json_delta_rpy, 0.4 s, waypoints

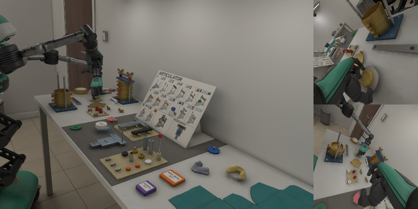R 605 -180 263, -1 1 -100, 20 98 1, 26, tips 17 18 107, 16 76 107, 6 44 74, -10 40 66, -22 39 59. L 618 187 20, 10 -2 -99, 19 98 0, 40, tips 14 -9 116, 15 -84 116, 6 -44 74, -10 -40 66, -21 -39 59. Base. Camera 650 -1449 513, 22 93 -31, 98 -21 6

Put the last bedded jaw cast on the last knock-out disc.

{"right": {"position": {"x": 0.1, "y": -0.1, "z": -0.6}, "grip": 0.28, "thumb": {"thumb_x": 0.0, "thumb_y": 0.7, "thumb_z": 0.0}, "index": {"index_x": 0.2, "index_y": -0.2, "index_z": 0.0}, "middle": {"middle_x": 0.0, "middle_y": 0.0, "middle_z": 0.1}, "little": {"little_x": 0.4, "little_y": -0.1, "little_z": -0.6}}, "left": {"position": {"x": -0.6, "y": 0.6, "z": -4.5}, "rotation": {"roll": 0.1, "pitch": 0.2, "yaw": 0.0}, "grip": 0.38, "thumb": {"thumb_x": 0.9, "thumb_y": -3.1, "thumb_z": -4.2}, "index": {"index_x": -0.2, "index_y": 2.8, "index_z": -4.2}, "middle": {"middle_x": 0.0, "middle_y": 0.2, "middle_z": 0.4}, "ring": {"ring_x": 0.0, "ring_y": 0.1, "ring_z": -0.1}, "little": {"little_x": 0.2, "little_y": 0.0, "little_z": 0.0}}, "base": {"forward": -0.1, "left": -0.1, "turn_left": 0.0}}
